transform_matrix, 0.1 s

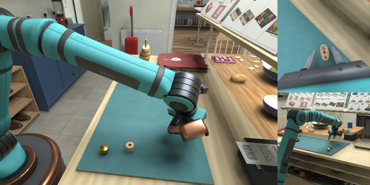R 925 -129 46, 34 39 -86, 75 -66 0, 47. Camera 717 -580 461, 5 85 -52, 100 -5 0
matrix: 0.568 0.751 0.338 0.925 0.642 -0.661 0.389 -0.129 0.515 -0.004 -0.857 0.046; gripper: 0.047

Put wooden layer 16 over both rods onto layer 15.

matrix: 0.566 0.752 0.338 0.927 0.643 -0.659 0.390 -0.128 0.516 -0.003 -0.857 0.030
